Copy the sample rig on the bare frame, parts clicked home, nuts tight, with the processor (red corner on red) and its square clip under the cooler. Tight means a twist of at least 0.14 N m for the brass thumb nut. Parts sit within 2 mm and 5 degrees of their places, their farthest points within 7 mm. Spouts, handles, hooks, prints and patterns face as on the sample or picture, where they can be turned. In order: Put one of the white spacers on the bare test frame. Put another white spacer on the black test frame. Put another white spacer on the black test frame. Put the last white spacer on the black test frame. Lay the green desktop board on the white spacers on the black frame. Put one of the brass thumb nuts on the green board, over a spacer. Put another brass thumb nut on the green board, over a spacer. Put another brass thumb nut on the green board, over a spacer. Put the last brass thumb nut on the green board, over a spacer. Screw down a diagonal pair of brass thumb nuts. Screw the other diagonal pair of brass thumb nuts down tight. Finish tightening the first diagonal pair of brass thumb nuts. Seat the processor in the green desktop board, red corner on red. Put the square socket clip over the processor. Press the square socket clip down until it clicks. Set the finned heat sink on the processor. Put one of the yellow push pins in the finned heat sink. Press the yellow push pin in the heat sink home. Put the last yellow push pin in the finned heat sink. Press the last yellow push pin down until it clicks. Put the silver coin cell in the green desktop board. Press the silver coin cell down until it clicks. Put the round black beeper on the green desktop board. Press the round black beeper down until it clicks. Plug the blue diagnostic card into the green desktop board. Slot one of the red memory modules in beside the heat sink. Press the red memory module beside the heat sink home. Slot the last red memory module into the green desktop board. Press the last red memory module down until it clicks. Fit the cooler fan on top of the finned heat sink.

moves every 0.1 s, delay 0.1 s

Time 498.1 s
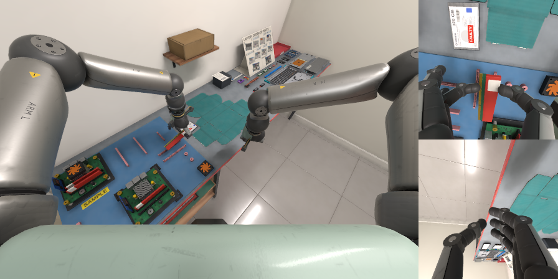C554 R553639353522591536414500551005t500488645i523510646m500511647r477511646e597535312 L464645367497600504576505435029t500525629i523419643m500479631r477419643e420533320 E500554

L499478484500481500500i500503501r500502501
L500479484500482500500
L500480484499483500500
L500480485499483500500
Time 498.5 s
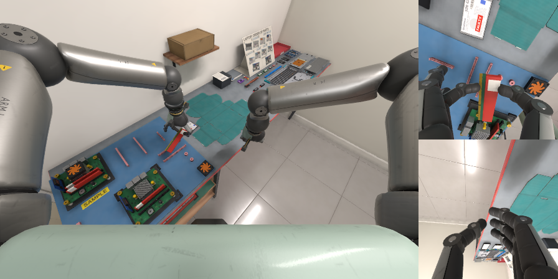C554 R553639353522591536414500551005t500488645i523510646m500511647r477511646e597535312 L464637361497600503590505457029t500525629i523422644m500479631r477421644e415529318 E500554

L500482487500485500500
L500486488500488501500
L500490492500492500500
L500493495499495500500
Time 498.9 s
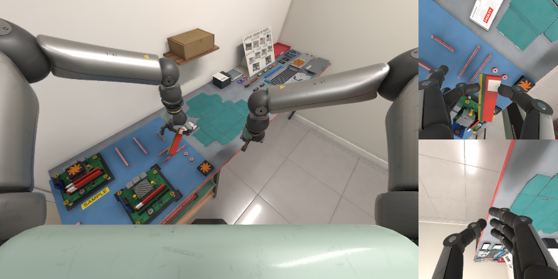C554 R553639353522591536414500551005t500488645i523510646m500511647r477511646e597535312 L464629356496600502597504478029t500525629i523422644m500479631r477421644e411526316 E500554

hold
hold
hold
L500499498
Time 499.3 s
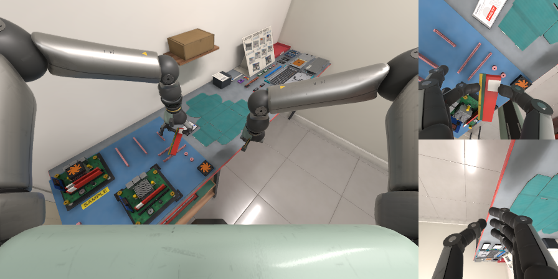C554 R553639353522591536414500551005t500488645i523510646m500511647r477511646e597535312 L464628355496600501598504482029t500525629i523422644m500479631r477421644e411525315 E500554

hold
B500500506
B500500516
B500500529
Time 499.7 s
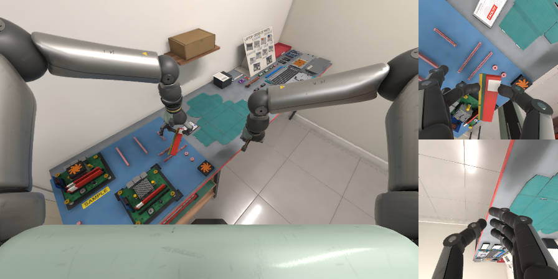C554 R553639353521591536414500551005t500488645i523510646m500511647r477511646e597535311 L464628354496600501598504482029t500525629i523422644m500479631r477421644e411525316 E500554

B500500539
B500500550
B500500559
B500500564
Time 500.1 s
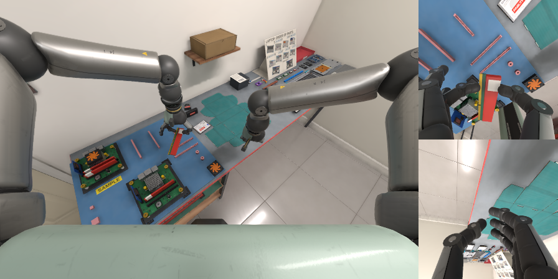C554 R553639353522591536414500551005t500488645i523510646m500511647r477511646e598535310 L464628354496600501598504482029t500525629i523422644m500479631r477421644e413525317 E500554

B500500572
B500500576
B500500578
B500500577
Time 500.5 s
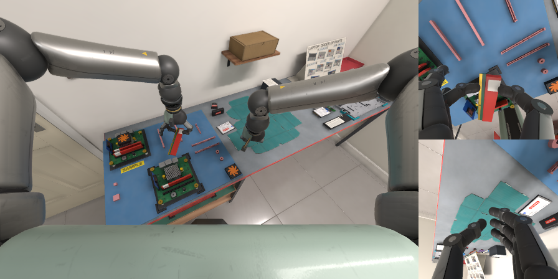C554 R553639353522591536414500551005t500488645i523510646m500511647r477511646e599535309 L464628354496600501598504482029t500525629i523422644m500479631r477421644e414525318 E500554

B500500577
B500500574
B500500569
B500500562
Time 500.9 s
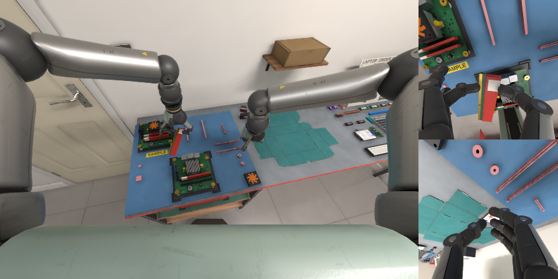C554 R553639353522591536414501551005t500488645i523510646m500511647r477511646e599535309 L464628354496600501598504482029t500525629i523422644m500479631r477421644e414525317 E500554

B500500554
B500500544
B500500535
B500500523
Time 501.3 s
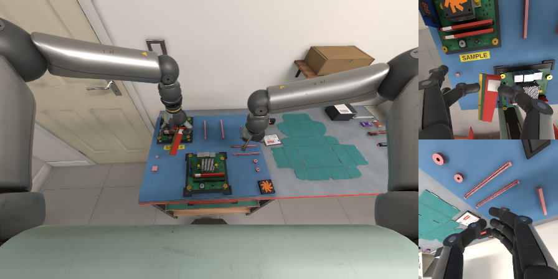C554 R553639353522591536414501551005t500488645i523510646m500511647r477511646e598535311 L464628354496600501598504482029t500525629i523422644m500479631r477421644e412525316 E500554

B500500512
hold
hold
hold
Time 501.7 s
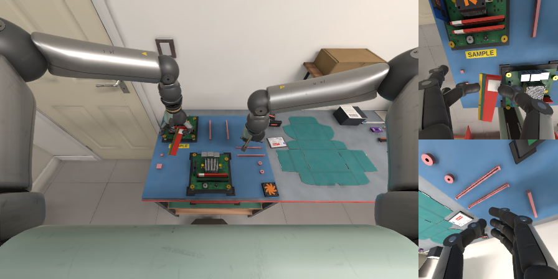C554 R553639353522591536414501551005t500488645i523510646m500511647r477511646e597535312 L464628354496600501598504482029t500525629i523422644m500479631r477421644e411525315 E500554

hold
hold
R502496495500497500500 L503499498500499497500
R506494490499492500500 L508499496499499494500
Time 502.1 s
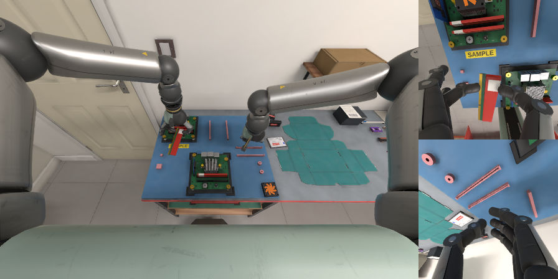C554 R553639353521591536414501550005t500488645i523510646m500511647r477511646e597535312 L464628354496600501598504482029t500525629i523422644m500479631r477421644e411525315 E500554

R513495479498480501500 L516500494498498489500
R521497469496468502500 L522500492498497484500
R526498463495461501500e566505445 L527500490498496480500
R526499462495458501500e560508438 L528501490498496479500
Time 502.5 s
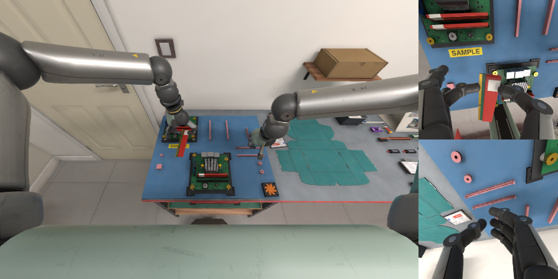C554 R559638343507593537402501518005t500488645i523510646m500511647r477511646e612535302 L472628352515599498598485486029t500525629i523422644m500479631r477421644e405529314 E500554

R524499462495457500500 L527502490498496479500
R524499462494456499500e543520435 L527502491498495478500
R524499462494455497500e532526442 L528501491499495478500
R526499460495454496500 L528502491499496478500
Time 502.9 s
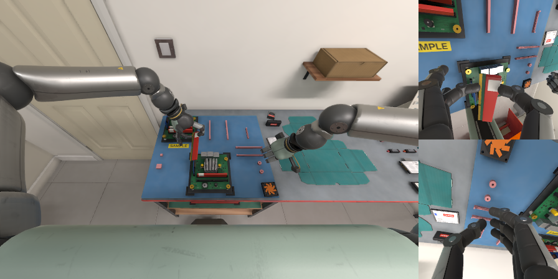C554 R569638327487596526410500456005t500488645i523510646m500511647r477511646e635540274 L484628349545589498589455493029t500525629i523422644m500479631r477421644e394538311 E500554

R527499459496454495500 L525501491500496480500
R525499461496455495500 L521501492500497483500
R521500465497460495500 L514501494500498488500
R517500471498467495500 L508501497500498492500
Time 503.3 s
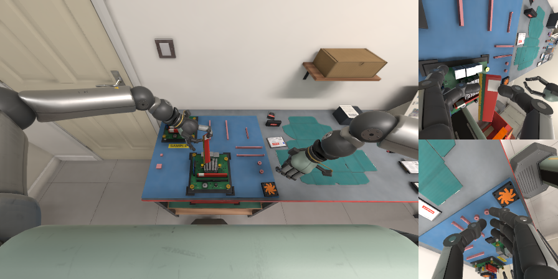C554 R580638310481598509457500410005t500488645i523510646m500511647r477511646e642548254 L496629345567574500574433497029t500525629i523422644m500479631r477421644e387550307 E500554

R512501479499479496500 L504500498
R507502488499491498500
R503502494
R501501497
